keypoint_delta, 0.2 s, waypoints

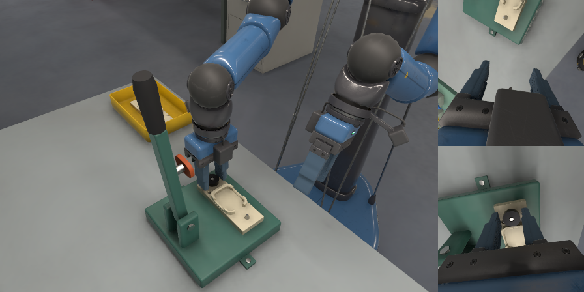R -12 525 495, 0 100 0, 78 0 63, 37. L 168 446 418, -31 91 -27, 55 41 73, 72. Base. Camera 590, 0 66 75, 100 -1 0

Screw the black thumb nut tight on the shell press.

R500500500520501484480501515 L500500500503502503498498497 B500500500
